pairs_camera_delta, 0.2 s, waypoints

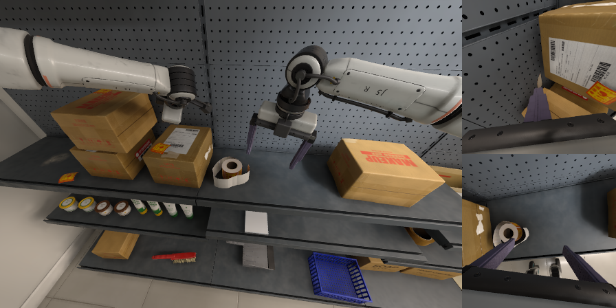R 122 8 481, -6 64 76, 92 33 -20, 128. L -230 -154 566, -47 -1 88, -12 99 -6, 0. Base. Head 5 41. Camera 1371, 0 -75 -66

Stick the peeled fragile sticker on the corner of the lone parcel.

R: position x=+60 y=-8 z=-7 rotation rx=+0.9 ry=+5.1 rz=+6.8 | L: position x=+0 y=+26 z=+16 rotation rx=+0.1 ry=+0.4 rz=-0.8 | base forward=+0 left=+0 turn_left=+0.0 | head pan=-0.5 tilt=-0.9
